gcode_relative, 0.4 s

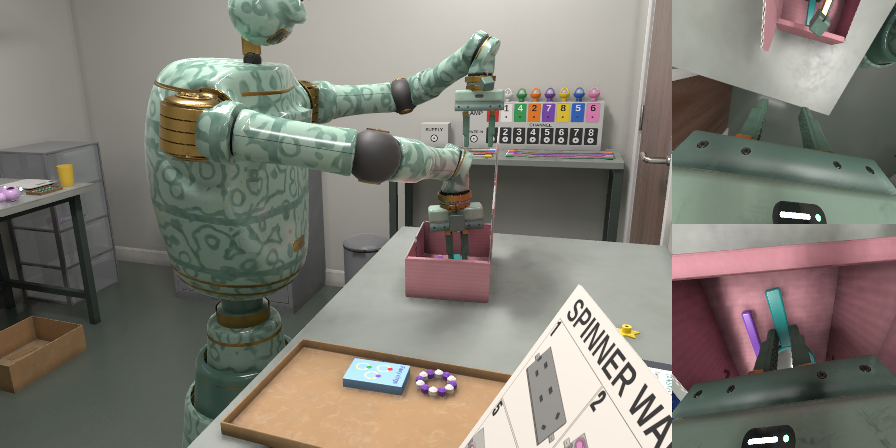R 484 94 20, 7 0 -100, 98 19 7, 17. L 504 298 247, 1 -7 -100, -100 -3 -1, 44. Base. Camera 612 -1093 451, -31 91 -28, 95 31 -4

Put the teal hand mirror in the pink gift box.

T1 G91 G1 X-0.1 Y0.7 Z-0.7 A0.0 B0.0 C0.0 S31.1
